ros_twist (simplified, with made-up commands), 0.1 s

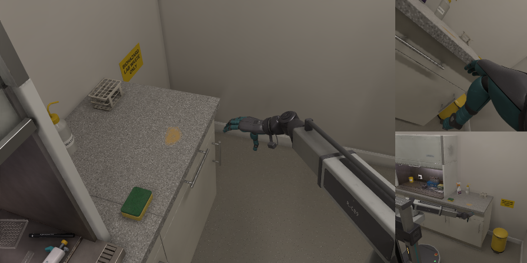R 543 -541 88, 37 -6 -93, 92 -12 38, 93, tips 14 -23 116, 21 117 111, 4 118 115, -13 118 111, -29 113 90. Camera 347 339 1015, 28 -66 -70, -94 -34 -6

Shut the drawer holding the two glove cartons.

twist: {linear: {x: 0.000, y: 0.000, z: 0.000}, angular: {x: 0.00, y: 0.00, z: 0.00}}
gripper: {position: 0.093}
thumb: {thumb_x: 0.000, thumb_y: 0.000, thumb_z: 0.000}
index: {index_x: 0.000, index_y: 0.000, index_z: 0.000}
middle: {middle_x: 0.000, middle_y: 0.000, middle_z: 0.000}
ring: {ring_x: 0.000, ring_y: 0.000, ring_z: 0.000}
little: {little_x: 0.000, little_y: 0.000, little_z: 0.000}
